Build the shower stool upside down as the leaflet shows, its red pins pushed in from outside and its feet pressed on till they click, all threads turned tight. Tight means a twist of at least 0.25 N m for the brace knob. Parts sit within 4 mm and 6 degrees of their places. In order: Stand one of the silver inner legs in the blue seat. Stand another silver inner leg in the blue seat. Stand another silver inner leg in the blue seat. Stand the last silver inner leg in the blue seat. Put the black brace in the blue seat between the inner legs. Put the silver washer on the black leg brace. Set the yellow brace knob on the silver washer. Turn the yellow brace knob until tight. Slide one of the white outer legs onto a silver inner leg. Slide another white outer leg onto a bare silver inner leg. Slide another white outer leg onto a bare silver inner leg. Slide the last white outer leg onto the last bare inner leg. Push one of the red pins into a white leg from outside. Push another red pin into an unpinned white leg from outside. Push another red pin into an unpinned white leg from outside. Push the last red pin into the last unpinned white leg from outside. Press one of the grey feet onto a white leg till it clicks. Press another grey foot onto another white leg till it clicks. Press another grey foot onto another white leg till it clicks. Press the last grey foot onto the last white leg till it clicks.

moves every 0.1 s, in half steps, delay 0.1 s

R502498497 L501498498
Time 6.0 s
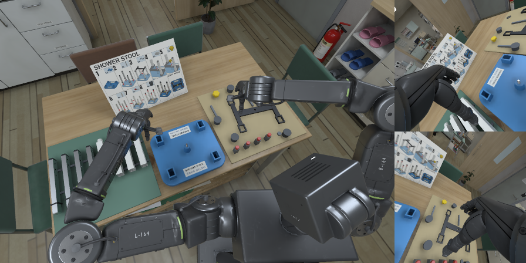C562 R539653368501600500498500600081t513490603i518589604m503590605r489590602l476588586e610595319 L454668347500600500502500400081t513510603i518411604m503410605r489410602l476412586e436624251

E494499
E477497
L504498497 E452494
R503500499 E422491
E394487
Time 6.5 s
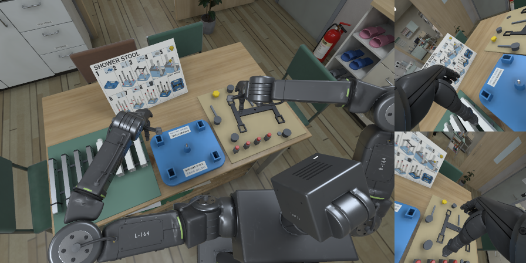C562 R538653368501600500498500600081t513490603i518589604m503590605r489590602l476588586e610595319 L454668347500600500502500400081t513510603i518411604m503410605r489410602l476412586e436624251

E369484
E349482
E335480
E326479
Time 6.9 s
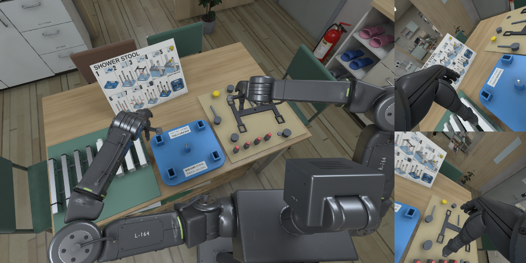C562 R538653368501600500498500600081t513490603i518589604m503590605r489590602l476588586e610595319 L454668347500600500502500400081t513510603i518411604m503410605r489410602l476412586e436624251

L501498498 E324479
E328479
E339480
E356482
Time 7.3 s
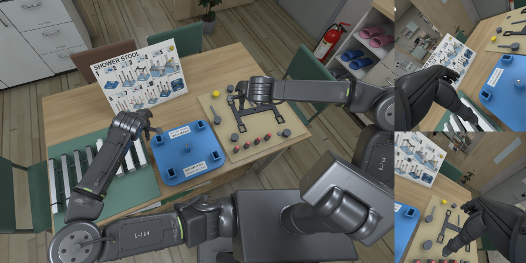C562 R539653368501600500498500600081t513490603i518589604m503590605r489590602l476588586e610595319 L454668347500600500502500400081t513510603i518411604m503410605r489410602l476412586e436624251

E378485
E404489
E434492
hold
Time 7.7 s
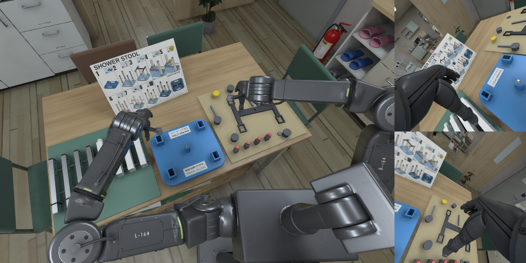C562 R538653368501600500498500600081t513490603i518589604m503590605r489590602l476588586e610595319 L454668347500600500502500400081t513510603i518411604m503410605r489410602l476412586e436624251

hold
hold
hold
hold
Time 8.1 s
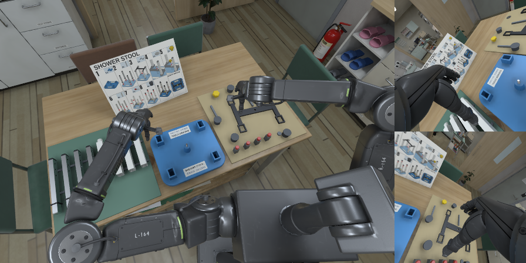C562 R538653368501600500498500600081t513490603i518589604m503590605r489590602l476588586e610595319 L454668347500600500502500400081t513510603i518411604m503410605r489410602l476412586e436624251

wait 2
E503500
E513500
E530500
E553500
E577500
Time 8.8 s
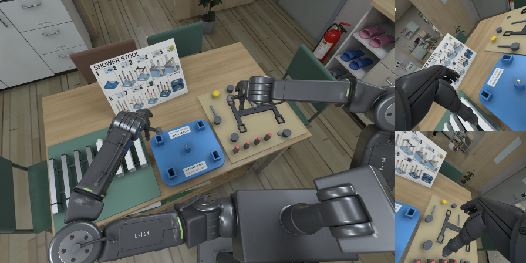C562 R538653368501600500498500600081t513490603i518589604m503590605r489590602l476588586e610595319 L454668347500600500502500400081t513510603i518411604m503410605r489410602l476412586e436624251

E600500
E620500
E639500
E656500
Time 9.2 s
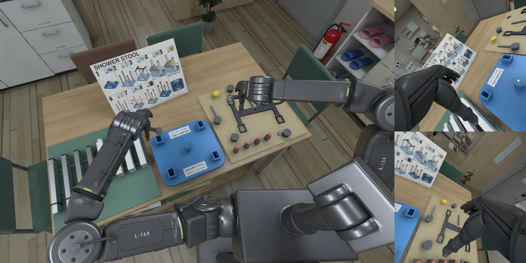C562 R538653368501600500498500600081t513490603i518589604m503590605r489590602l476588586e610595319 L454668347500600500502500400081t513510603i518411604m503410605r489410602l476412586e436624251

E669500
E680500
E686500
E690500
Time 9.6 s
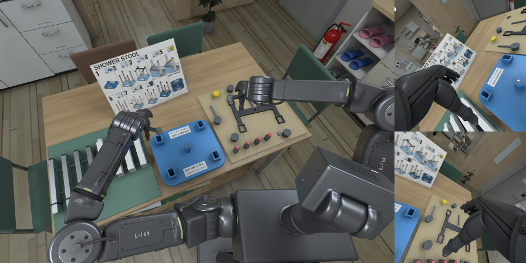C562 R538653368501600500498500600081t513490603i518589604m503590605r489590602l476588586e610595319 L454668347500600500502500400081t513510603i518411604m503410605r489410602l476412586e436624251

E690500
E687500
E680500
E669500
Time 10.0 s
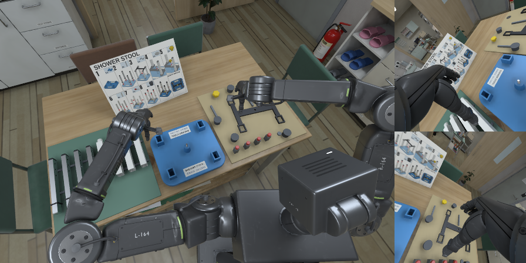C562 R538653368501600500498500600081t513490603i518589604m503590605r489590602l476588586e610595319 L454668347500600500502500400081t513510603i518411604m503410605r489410602l476412586e436624251

E655500
E639500
E620500
E599500
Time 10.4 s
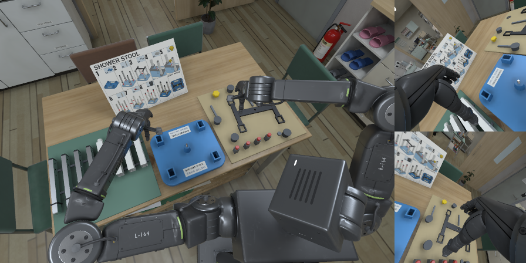C562 R538653368501600500498500600081t513490603i518589604m503590605r489590602l476588586e610595319 L454668347500600500502500400081t513510603i518411604m503410605r489410602l476412586e436624251

E575500
E551500
hold
hold
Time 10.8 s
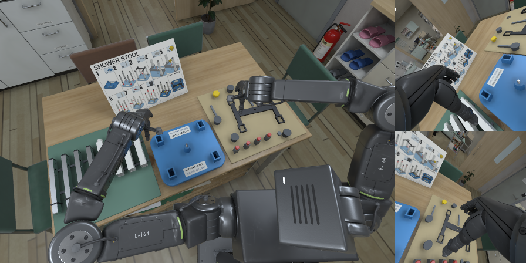C562 R538653368501600500498500600081t513490603i518589604m503590605r489590602l476588586e610595319 L454668347500600500502500400081t513510603i518411604m503410605r489410602l476412586e436624251

hold
hold
hold
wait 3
R498502494496500506500
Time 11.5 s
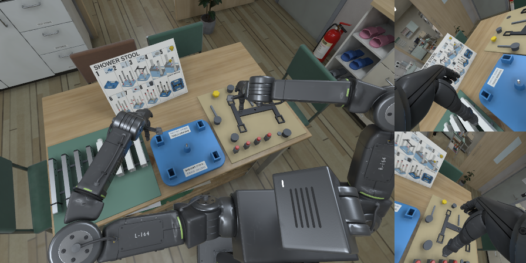C562 R538653368501600500498500600081t513490603i518589604m503590605r489590602l476588586e610595319 L454668347500600500502500400081t513510603i518411604m503410605r489410602l476412586e436624251

R487508487489500515500e502504506
R471514476477500527500e506508508
R456516464468500542500e509510512
R440512455457502556500e515516517
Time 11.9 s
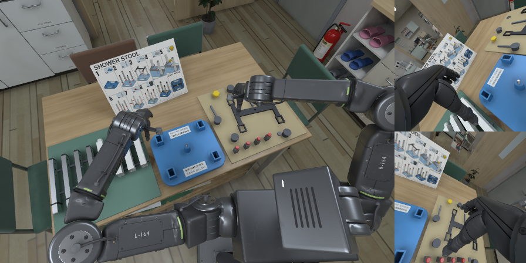C562 R534655364488599489497510599081t513490603i518589604m503590605r489590602l476588586e611596320 L454668347500600500502500400081t513510603i518411604m503410605r489410602l476412586e436624251

R425502450446506571500e521520521
R413482451437514588500e523526525
R408452459429524602500e530530528
R411420481422538612500e534534530
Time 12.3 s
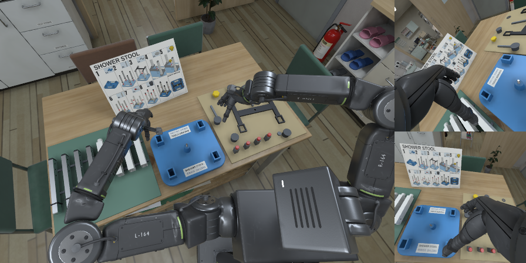C562 R517653355444573461491541591081t513490603i518589604m503590605r489590602l476588586e615600324 L454668347500600500502500400081t513510603i518411604m503410605r489410602l476412586e436624251

R427392516416552621500e538538532
R455374564411568625500e540544532
R496372618407586627500e542548532
R549394670402604623500e544552532
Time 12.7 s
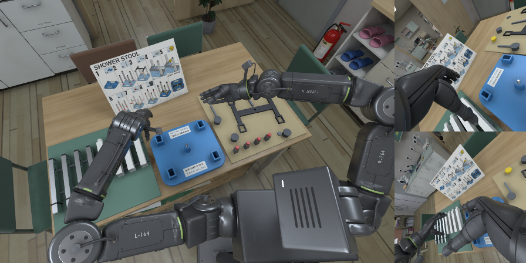C562 R506631363404496472478572566081t513490603i518589604m503590605r489590602l476588586e621606329 L454668347500600500502500400081t513510603i518411604m503410605r489410602l476412586e436624251

R607434707398620616500e546554530
R668490723391632606500e549554525
R726546718383642598500e555554519
R781592691375648599500e565552511
